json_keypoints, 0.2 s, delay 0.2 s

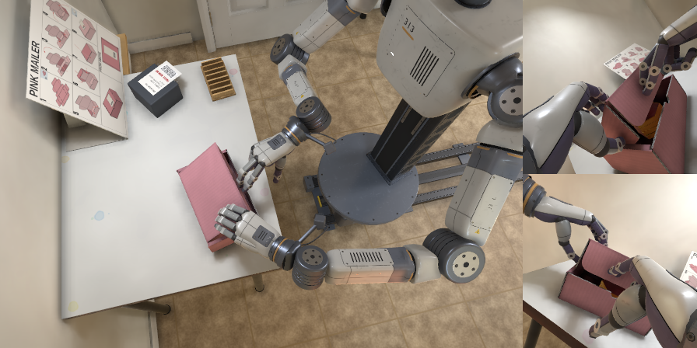R 562 23 894, 51 24 -82, 85 -6 52, 94, tips 15 -9 124, 24 99 126, 7 102 125, -10 40 66, -22 39 59. L 665 90 917, 30 -59 -75, -35 66 -66, 55, tips 15 -12 124, 21 -82 126, 4 -82 125, -13 -82 121, -28 -84 109. Camera 717 344 1761, -18 -36 -92, -87 49 -2
{"right": {"points": [499.8, -6.7, 992.1, 512.7, 26.2, 864.0, 610.4, 19.2, 923.1], "thumb": [14.8, -9.1, 123.9], "index": [23.6, 98.7, 126.5], "middle": [6.8, 101.9, 124.7], "ring": [-9.9, 40.3, 65.8], "little": [-21.7, 39.3, 59.3]}, "left": {"points": [628.7, 160.7, 1006.8, 651.8, 114.6, 892.2, 677.9, 65.2, 941.6], "thumb": [15.1, -11.9, 124.1], "index": [20.9, -81.6, 125.6], "middle": [3.8, -81.6, 125.2], "ring": [-12.6, -82.1, 121.5], "little": [-28.0, -84.3, 109.5]}}

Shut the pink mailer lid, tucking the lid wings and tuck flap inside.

{"right": {"points": [490.4, -6.6, 967.9, 502.6, 26.4, 839.5, 601.2, 19.4, 898.8], "thumb": [15.2, -8.4, 124.5], "index": [24.2, 103.8, 124.8], "middle": [5.7, 104.6, 124.8], "ring": [-9.9, 40.7, 65.5], "little": [-21.5, 39.1, 59.3]}, "left": {"points": [621.9, 149.1, 1006.9, 636.1, 123.6, 884.9, 666.7, 68.1, 922.2], "thumb": [15.3, -11.3, 124.1], "index": [20.9, -78.6, 124.6], "middle": [3.8, -81.8, 125.2], "ring": [-12.6, -82.0, 121.5], "little": [-27.8, -83.8, 109.4]}}
